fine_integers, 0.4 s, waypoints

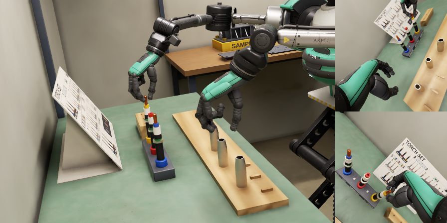R 645 -88 169, -1 0 -100, 98 20 -1, 10, tips 15 34 124, 24 60 125, 7 59 124, -10 42 58, -21 40 53. L 522 288 180, 0 1 -100, -87 50 1, 34, tips 15 -22 124, 24 -71 125, 6 -71 125, -10 -40 66, -21 -39 59. Base. Camera 775 1106 519, -15 -93 -32, -97 20 -12
64541,-8826,16869,-19808,-24329,135,1022,1453,3417,12417,2372,5951,12534,655,5928,12438,-979,4201,5840,-2137,4025,5300,52246,28841,17994,-15756,27150,120,3397,1533,-2241,12428,2364,-7147,12534,644,-7128,12509,-977,-4011,6577,-2119,-3891,5912,0,0,0

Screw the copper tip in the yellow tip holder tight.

64755,-8982,16920,-8765,-30074,11,1019,1453,3615,12417,2372,5756,12534,653,5748,12520,-972,4070,6353,-2099,3967,5911,52324,28872,17952,-15759,27153,127,3413,1544,-2219,12430,2363,-7153,12532,642,-7135,12506,-963,-4073,6527,-2151,-3893,5859,-5,-10,-3
